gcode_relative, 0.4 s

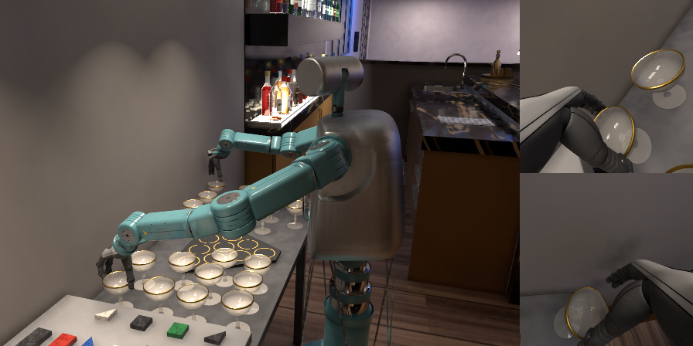R 668 -425 140, 0 0 -100, 70 -71 0, 96, tips 15 -12 123, 21 106 124, 4 106 125. L 628 427 98, 0 0 -100, -96 26 0, 83, tips 15 2 125, 21 -96 126, 4 -95 125. Base. Camera -66 1378 783, 26 -91 -31, -96 -28 1

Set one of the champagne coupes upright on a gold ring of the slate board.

T2 G91 G1 X-0.2 Y-0.4 Z9.2 A0.0 B0.0 C0.0 S66.1
T2 M100 (thumb) 0.0 -5.0 0.1
T2 M100 (index) 0.0 3.7 0.3
T2 M100 (middle) 0.0 2.0 0.0
